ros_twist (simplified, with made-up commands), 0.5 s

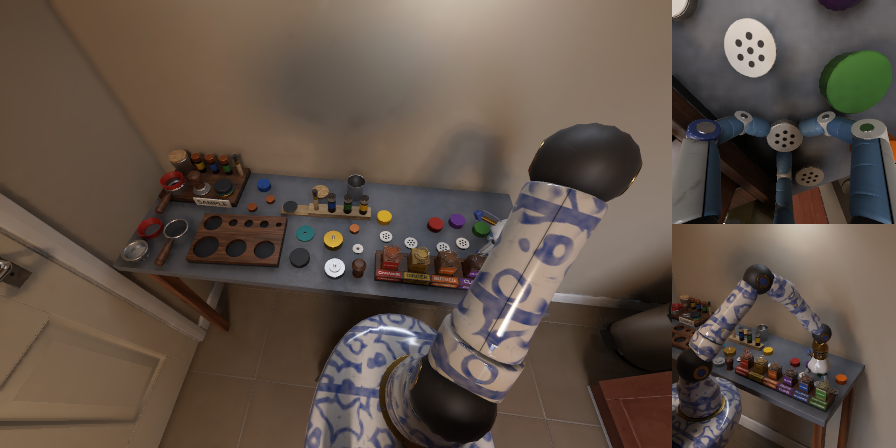R 455 -251 819, 1 0 -100, 47 -88 0, 35, tips 0 -25 132, 23 13 132, -22 13 132. Base. Camera 12 159 1519, 58 7 -81, 11 -99 0

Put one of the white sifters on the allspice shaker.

twist: {linear: {x: 0.000, y: 0.000, z: 0.000}, angular: {x: 0.00, y: 0.00, z: 0.00}}
gripper: {position: 0.019}
thumb: {thumb_x: 0.000, thumb_y: 0.004, thumb_z: -0.004}
index: {index_x: -0.011, index_y: -0.007, index_z: -0.006}
middle: {middle_x: 0.010, middle_y: -0.007, middle_z: -0.006}
cmd_vel: {linear: {x: 0.000, y: 0.000}, angular: {z: 0.000}}
